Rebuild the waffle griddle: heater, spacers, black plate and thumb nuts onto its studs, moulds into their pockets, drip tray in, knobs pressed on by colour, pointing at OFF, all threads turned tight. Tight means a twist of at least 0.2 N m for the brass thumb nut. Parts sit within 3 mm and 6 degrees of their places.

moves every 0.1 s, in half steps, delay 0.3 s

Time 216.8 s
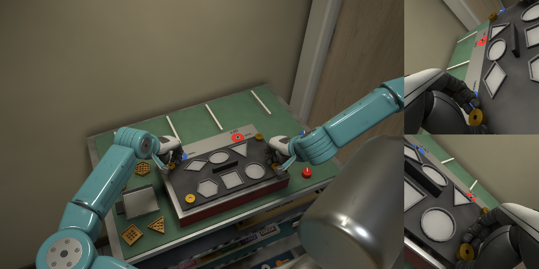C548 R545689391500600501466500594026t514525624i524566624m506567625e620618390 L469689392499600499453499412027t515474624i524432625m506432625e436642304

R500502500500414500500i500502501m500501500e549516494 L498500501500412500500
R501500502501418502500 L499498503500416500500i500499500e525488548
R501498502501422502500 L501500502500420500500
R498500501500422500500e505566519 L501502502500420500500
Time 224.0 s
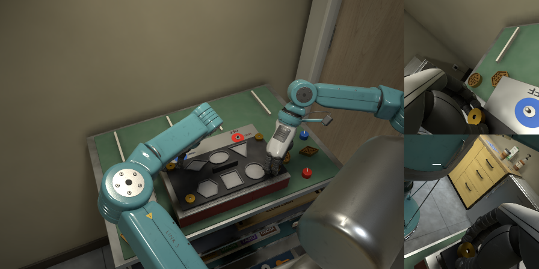C548 R545689391501600500436500423020t515529625i524564626m506564626e626645398 L469689392500600501600500504022t516472624i523435625m506436625e458630331

R500498500501596502500i498489497m499491497e553450477 L499500498500596500500t501483496i499505498m500509497
R498498501499590503500 L500500500500590500500t502479493i499508497m499510496
R498498501501586502500 L498498501500586500500t501483495i499507498m499508497
R498500501500586500500e495448487 L499500503500584500500t501482494i499508498m499509496
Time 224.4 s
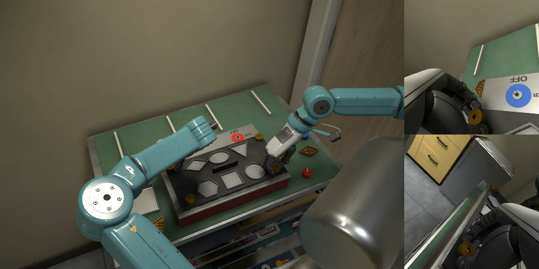C548 R545690391501600501406501467018t515531624i524563625m507564625e636641395 L469690392500600500588500452020t516472624i524436625m506437625e451629323

R498500501500586500500e477446490 L498500501500586500500t500482494
R498500501501590502500 L498498501499590498500
R499500503501594502500 L499500503499592498500t499485495i499506498m500507497e479520463
R499498503501592502500 L499500503500590500500t499484495i499508498m500508497
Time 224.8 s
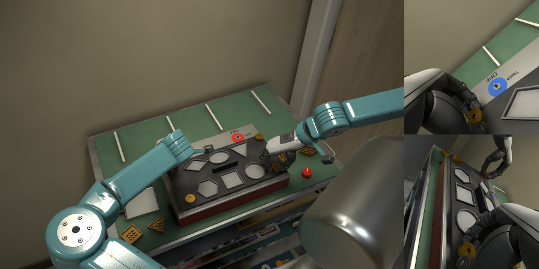C548 R545690391502600501404501528017t515531624i524563625m506563625e640630392 L469690392499600500543500410017t517470624i523437625m506438625e441632310

R499498503501590502500e418468499 L499498503500586500500t499482494
R499500503500590500500 L499498503500588500500e498538511
R499500503500594500500 L501500502500594500500e505562535
R499500503500600500500 L499500503500600500500
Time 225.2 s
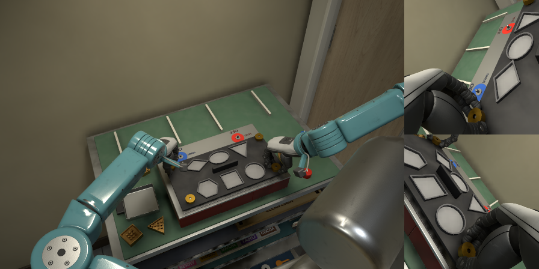C548 R545690391501600500441500581017t515531624i524563625m506563625e630623392 L469690392500600500479500402017t517470624i524437625m505438625e436637302

R501500502500606500500e404492485 L499500503500606500500
R501500502500610500500 L501500502500610500500
R501500502502612499500e418506482 L501500502498614501500
R501500502502600499500e434492474 L503500501498600501500e576492597
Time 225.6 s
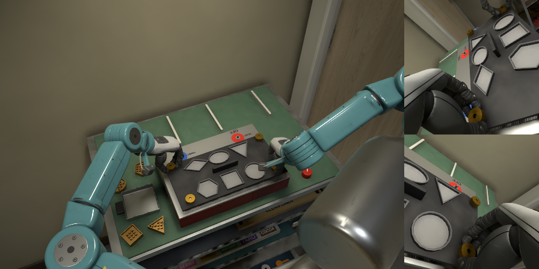C548 R545690391501600500506500600017t514530624i524562625m506562625e610618390 L468690392500600500422500438017t517470624i524437625m506438625e437647308

R501498502500558500500 L502498499498560501500
R500498500500520500500 L502498499
Lt498483495i498509497m500509496
Rt504520494 Lt497487496i498507497m501507497
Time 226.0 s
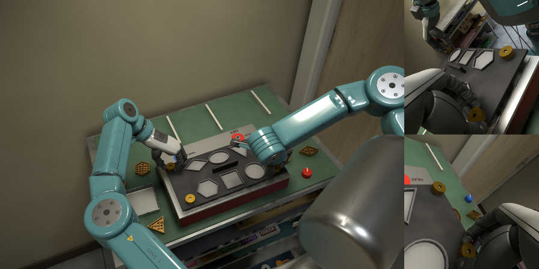C548 R545689391501600501572499570017t514530624i524562625m506563625e593618386 L468690392501600501400501506017t517469624i524437625m506438625e449648327

Lt497490497i499506498m501506498
Lt497487496m500507497
R503498501 Lt498489497m500506498
hold
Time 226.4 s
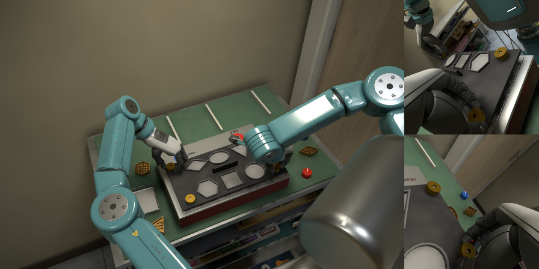C548 R545689391501600500574499567017t514530624i524562625m506563625e592617385 L468689392500600500400500509018t516470624i523437625m506437625e452648329

Lm500506497
hold
hold
R503498501501496502500t502514496i499494498m500495498 L501498502500496500500t499492498i499503499m500504499
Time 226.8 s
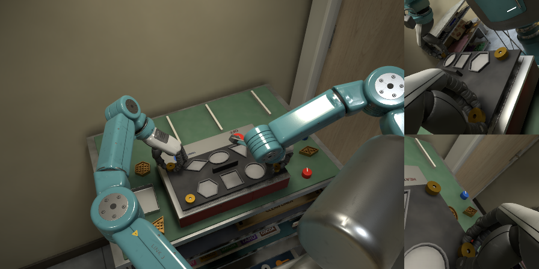C548 R545689391501600500574499568017t515530624i524562625m506562625e592617385 L469689392500600500400500509018t515470624i524437625m507437625e452647329

R503498501499486503500t500503499i500499499m500499499 L501498502500486500500t500498500i500501500m500501500
R501498502498450501500t500499500i500501500m500501500e531486503 L501500502500450500500t500501500i500499500m500499500
R501500502500412500500t500499500i500501500m500502500 L500500500500412500500t500501500i500499500m500499500e434498416
R500500500502392499500t500499500i500502500m500502500 L499498498500392500500t500502500i500498500m500498500
R502500499500390500500t499499500i500503500m500503500 L501498497502390499500t500502500i500498500m500497500
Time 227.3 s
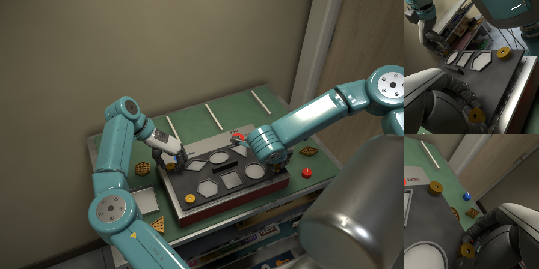C548 R545689391500600500568500573019t515529624i524563625m506563625e593617385 L469689392500600500400500501020t515471624i524436625m507437625e451648329

R502500499500394500500t499497499i500504500m500504500e596508517 L502500499502396499500t500503500i500497500m500497500e463478420
R500500500500402500500m500503500 L500500500501402497500t500502500i500498500
R500500500500406500500 L500500500501406497500m500498500
R502500499498410501500i500502500e594526505 L502500499501408497500
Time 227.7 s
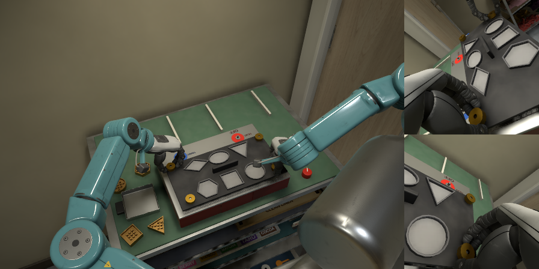C548 R545689391500600500499500600024t515526625i524565625m506566625e607615388 L469689392499600499426499432025t515474624i524434625m507434625e439646311

R502500499498412501500t500500501m500501500 L503500501502410499500i500499500
R500500500500412500500 L500500500500412500500
R501502502500412500500m501501500e554516495 L499498503500414500500e512494532
R501502502500416500500t500501500 L499498503502414499500
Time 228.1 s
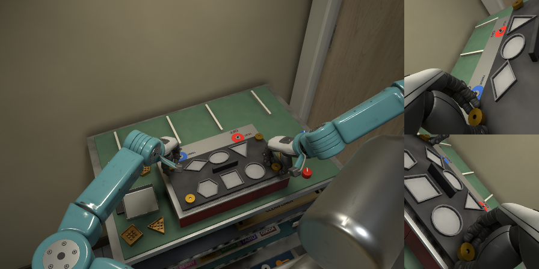C548 R545689391500600500436500577029t515524624i524568625m506568625e627619390 L469689392500600500485500401028t515475624i524432625m507432625e436640302

R498498501501420502500 L500500500502418499500e524488546
R498498501500422500500e514560520 L500500500500422500500
R499498503500418500500e500590528 L501500502500418500500
R503502501500408500500e482602531 L501502502500410500500e551478566
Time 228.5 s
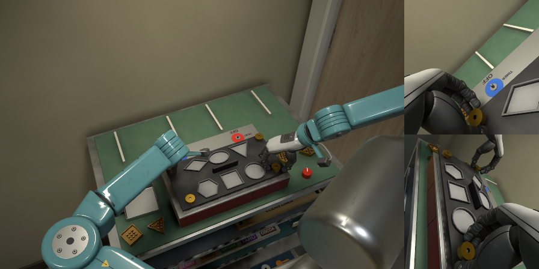C548 R545689391500600500403500526030t515524625i524569625m507569625e639623390 L469689392500600500545500411029t515475624i524431625m507432625e438638308

R502502499500400500500 L500502500500402500500
R501502497500394500500 L500500500500396500500e566484571
R497500499501406502500 L500500500500408500500e568472560
R498500501501446502500 L500498500500446500500
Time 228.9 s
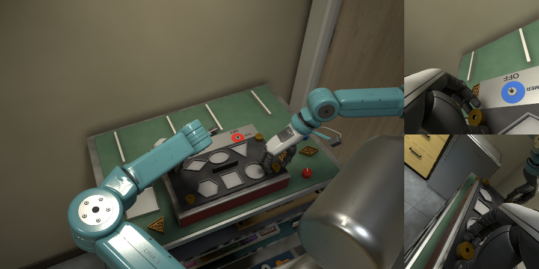C548 R545689391500600500406500465029t515525625i524569625m507569625e639639394 L469689393500600500589500454029t515475624i524431625m507432625e446634320

hold
R501500497502498499500
hold
hold
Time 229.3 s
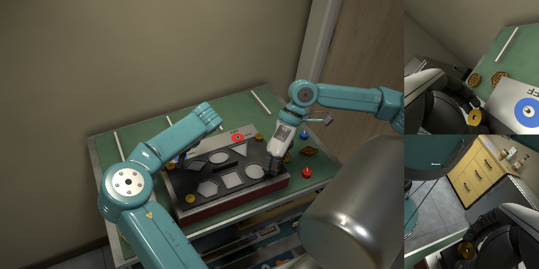C548 R545689391499600499437499423029t515525625i524569625m507569625e627646398 L469689392500600500600500505029t515475624i524431625m507432625e458630331

R498502501t500502500i500499500m500499500 Lt500498500i500501500m500502500e504490500
R498502501499500498500t500505500i500496500m500496500 Lt500495500i500504500m500505500
R498502501499502498500t500505500 L500500500501502502500t500495500m500505500e506486500
R500500500500512500500t500505500i500496500m500496500 L500500500500510500500t500495500i500504500m500505500e500486494
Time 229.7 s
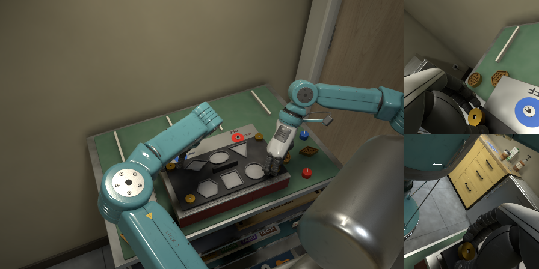C548 R545689391500600500437500423029t515525625i524569625m507569625e627646398 L469689392500600500600500504029t515475624i524431625m507432625e458630331

R500500500500548500500t500504500i500495500m500496500 L500500500500548500500t500501500i500504500m500501500e477484473
R500500500500586500500t500504499i500499500m500499500 L498502501500586500500t500495499i499501500m499503499
R500500500502598499500t502511496i499495498m499496498 L499500498500600500500t501488496i499504499m499506497
R500500500501594502500t503519493i498492497m499493496e552454480 L500498500500594500500t501479494i498507498m499509496
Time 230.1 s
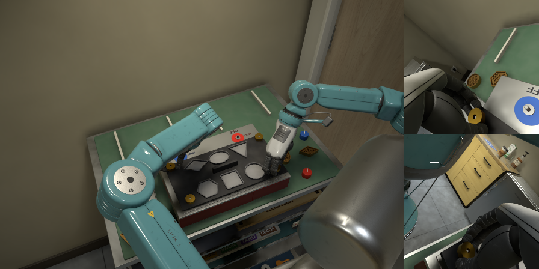C548 R545689391500600500434500425022t515528625i524565625m507565625e627646398 L469689392500600500600500501022t515472625i524435625m507435626e459627331

R500500500499590503500t503520493i498491497m499492496 L500500500500588500500t501480493i499509497m500510496
R500498500498586501500i498491497m500492497 L498498501500586500500t500480493i499509497m500510496
R497498499500584500500i498490497e492450490 L498498501500584500500
R497498499500588500500 L498498501500586500500m500510496
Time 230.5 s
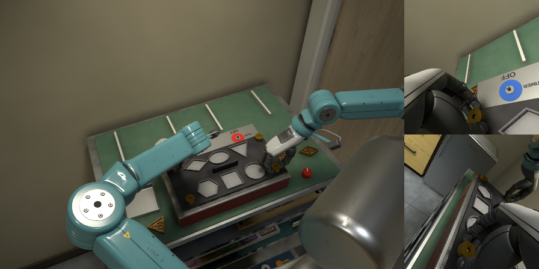C548 R545690391501600501401501487018t515531624i524564625m506563624e639639394 L469690392500600500576500435018t516470624i524437625m506437625e448627318

R498498501500592500500e457460499 L498498501499590498500
R498498501501594502500 L498498501499592498500t500483495i498507498
R498498501501592502500 L499498503500590500500t500481494i498508497
R497498503500590500500e415468501 L499498503500586500500
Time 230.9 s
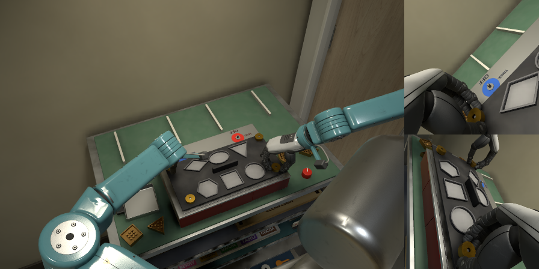C548 R545690391501600500412501547018t514531624i524564625m506563624e639629392 L469690392499600499523500403017t516470624i524437625m506437625e439632306

R497498503499592498500 L499498503500590500500t500480493e499550520
R497498503502596499500 L499498503500594500500e507566540
R499498503502602499500 L499500503499600498500
R499498503501608497500 L501498502499608498500
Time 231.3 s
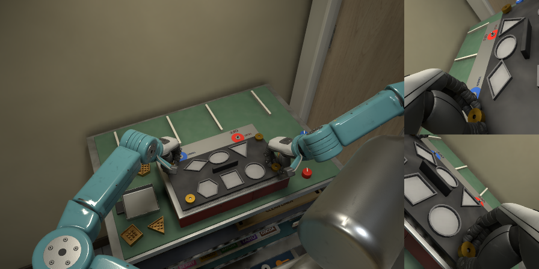C548 R545690391500600499459501591018t514531624i524563625m506563624e625623392 L469690392499600499460499408018t516470624i524437625m506437625e436638302

R501500502500500500500e499498498 L501500502500500500500
Re540498504
Rt505521493i499493498
L499502503
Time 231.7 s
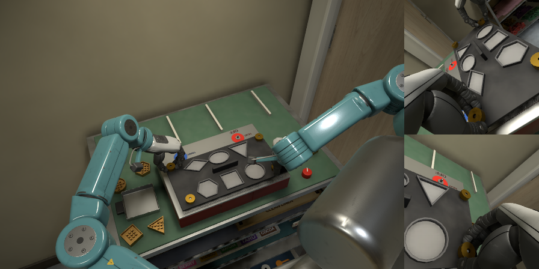C548 R545690391500600500524500597017t513530624i523563625m506563624e605620390 L468690392500600500412499453018t516470624i524437625m507438625e440649313

hold
hold
R499500503499528498500 L501500502498528501500
R499500503499572498500 L499500503498570501500e531504554
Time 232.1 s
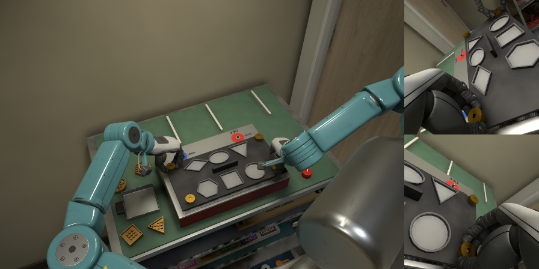C548 R545690391499600500502500600018t515530624i524563625m506562624e610620391 L468690392499600500425500434017t515470624i524437625m506437625e438648309

R499502503499602498500 L499500503498600501500
R501502502499612498500e422494476 L501500502498612501500
R501500502499586498500 L503500501497586499500t498481494
R501500502499542498500e473492487 L502500499497542499500
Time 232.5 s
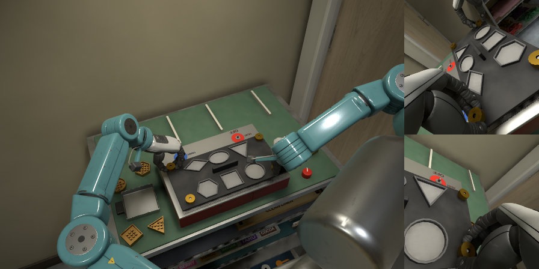C548 R545690391499600500533500594018t515530624i524563625m506562624e604620390 L468690392499600500408499461017t516469624i524436625m506437625e440649314

hold
hold
Lt500484495i499507498m500509497
Lt500487496i499505499m500508497
